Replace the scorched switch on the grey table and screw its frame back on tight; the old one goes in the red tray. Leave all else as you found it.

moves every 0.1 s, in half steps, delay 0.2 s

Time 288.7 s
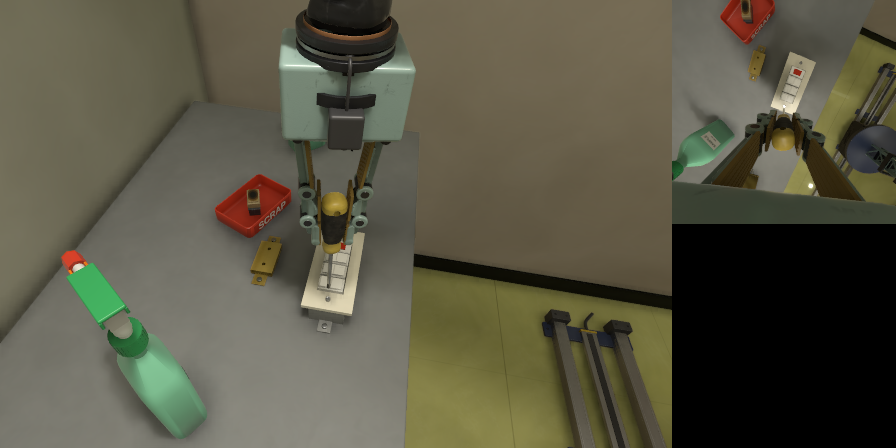C547 R498596339500600500598500521031e588445303

R496500498500422500500
R498498498500424500500
R498500498500438500500
R498500500500456502500
R498500500500476500500
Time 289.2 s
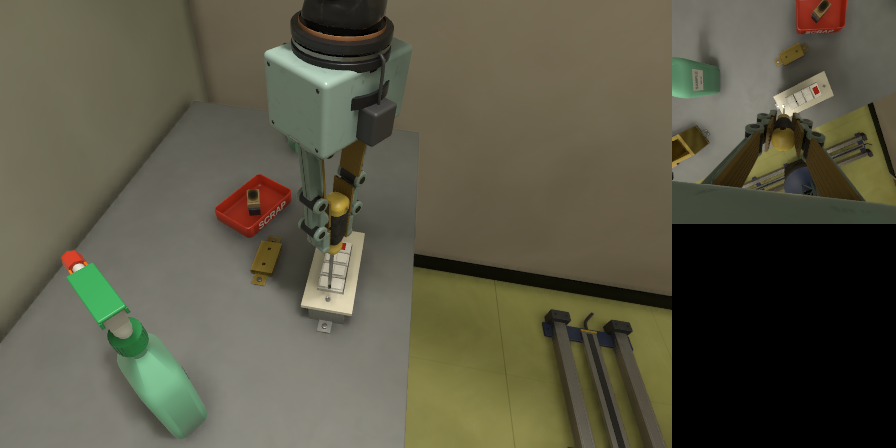C547 R497596339500600500562500579031e588446303

hold
R500498500500500500500
hold
R500502500
R500512500
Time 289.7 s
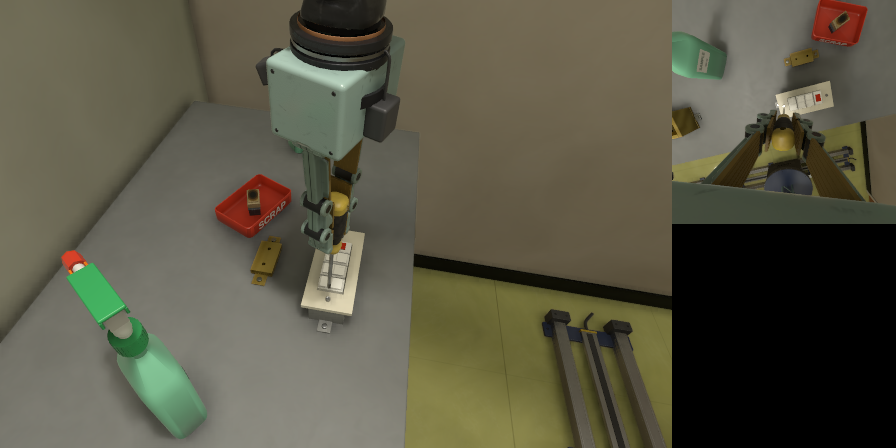C547 R497596339500600500553500585031e588446303

R500522500
R500530500
R500532500
R500526500
R500516500500504500500
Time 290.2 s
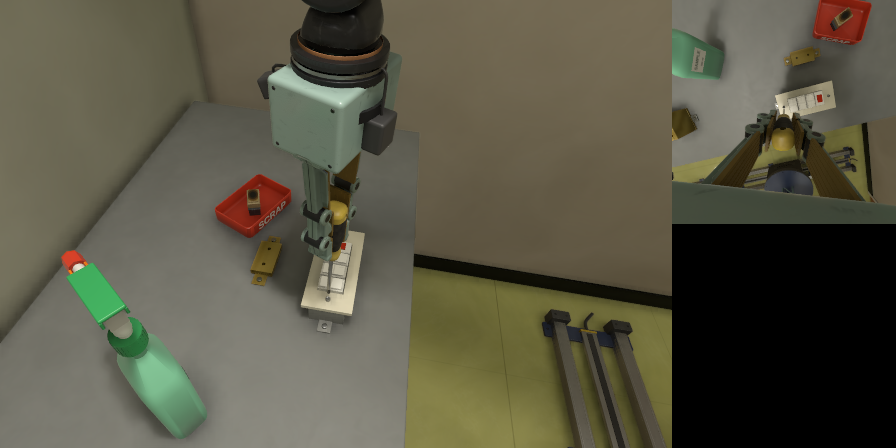C547 R497602339500600499553500585031e586449303

R502506500500520500500
R502504502500540500500
R502502502500560500500
R502502502500572500500
R502502500502576500500
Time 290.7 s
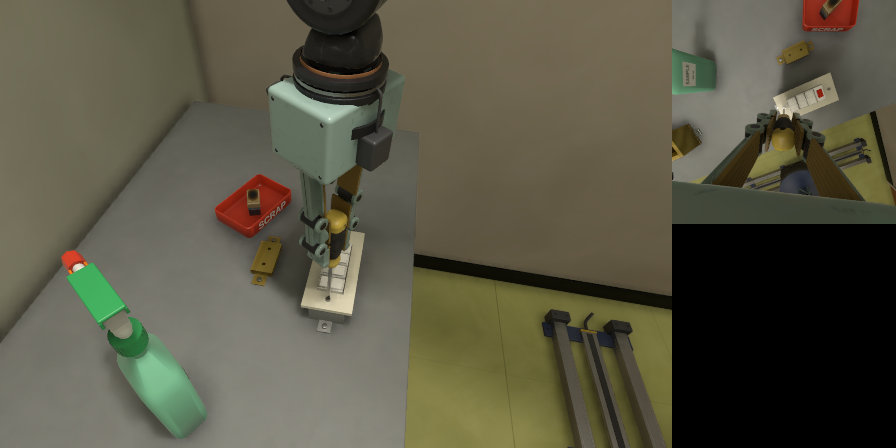C547 R497605339500600499575501566031e585450304

R504502500502578500500
R502502502500578500500
R502502502498578500500
R502502500500578500500
R502502498502576500500
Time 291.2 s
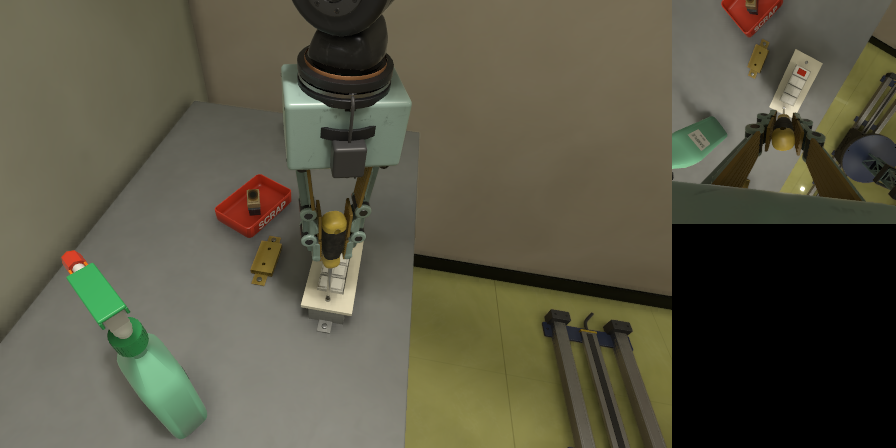C547 R498605340499600499600501499031e586450304

R502502498502576498500
R502502500498578500500
R504502500498578502500
R502502498500578500500
R500502498500578498500
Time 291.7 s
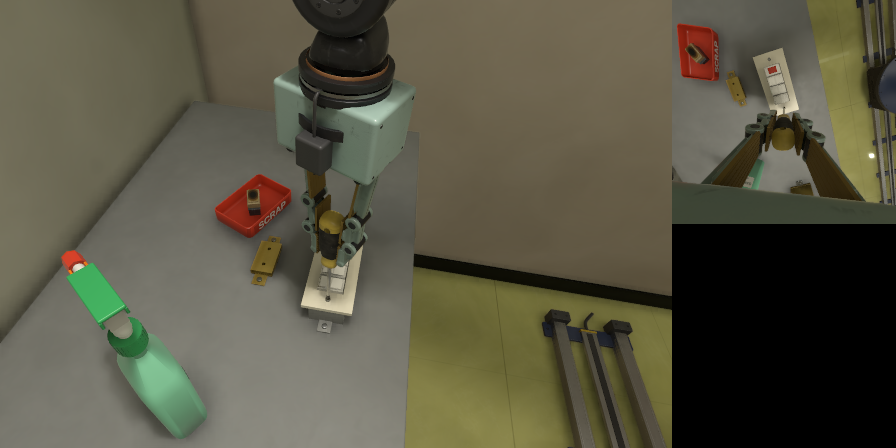C547 R499605339499600500574501433031e587448304

R500502496502576498500
R502502498500576502500
R500502498500578500500
R500502498500578500500
R500502496500578500500
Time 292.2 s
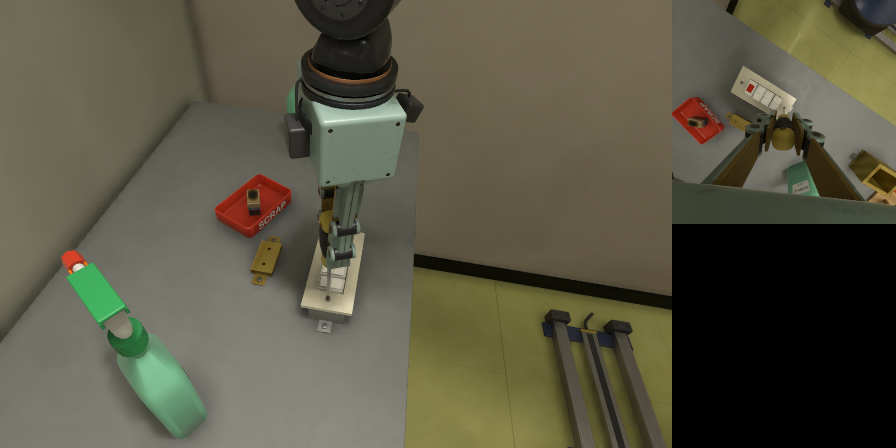C547 R499605338500600500510500400031e586449303

R500502498500576500500
R498502498500576500500
R498502498500578500500
R498502498500578500500
R498502500500576500500
